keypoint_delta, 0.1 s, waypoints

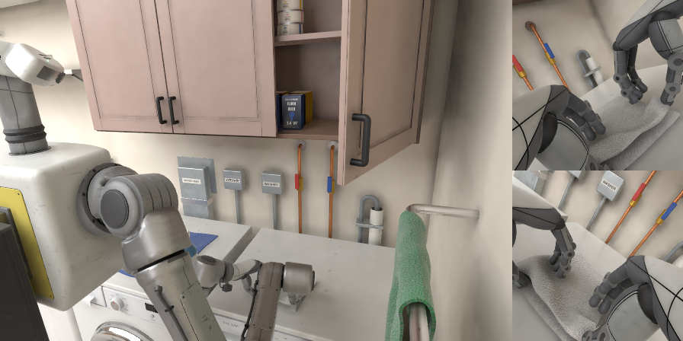R 78 705 841, -4 97 22, 20 -21 96, 32, tips 15 27 133, 25 75 135, 7 74 135, -11 73 131. L -13 723 897, 44 89 11, -69 42 -59, 40, tips 14 -23 134, 25 -79 136, 7 -79 135, -11 -80 131. Camera 754, -2 32 95, 100 5 0

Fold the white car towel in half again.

R506465535511499466510514459t500501501i500500500m500500500r500501500 L499500500498502498504498504t499504500i499500500m499500500r500501500
